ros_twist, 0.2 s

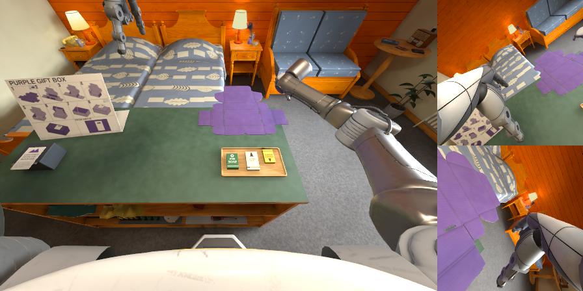R 905 -365 134, 16 -36 -92, 96 27 6, 74, tips 9 -10 133, 17 112 134, 6 47 80, -11 43 72. L 580 203 499, 0 2 -100, -100 -1 0, 73, tips 9 10 133, 17 -112 134, 6 -47 81, -11 -43 72. Base. Head 0 52. Camera 162 0 626, 59 0 -80, 0 -100 0

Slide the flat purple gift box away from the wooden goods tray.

right_twist: {linear: {x: -0.072, y: 0.040, z: -0.111}, angular: {x: 0.90, y: 0.38, z: -1.01}}
right_gripper: {position: 0.074}
right_thumb: {thumb_x: 0.000, thumb_y: 0.000, thumb_z: 0.000}
right_index: {index_x: 0.000, index_y: 0.000, index_z: 0.000}
right_middle: {middle_x: 0.000, middle_y: 0.000, middle_z: 0.000}
right_ring: {ring_x: 0.000, ring_y: 0.000, ring_z: 0.000}
left_twist: {linear: {x: 0.000, y: 0.000, z: 0.000}, angular: {x: 0.00, y: 0.00, z: 0.00}}
left_gripper: {position: 0.074}
left_thumb: {thumb_x: 0.000, thumb_y: 0.000, thumb_z: 0.000}
left_index: {index_x: 0.000, index_y: 0.000, index_z: 0.000}
left_middle: {middle_x: 0.000, middle_y: 0.000, middle_z: 0.000}
left_ring: {ring_x: 0.000, ring_y: 0.000, ring_z: 0.000}
cmd_vel: {linear: {x: 0.000, y: 0.000}, angular: {z: 0.00}}
head: {pan: 0.00, tilt: 0.00}
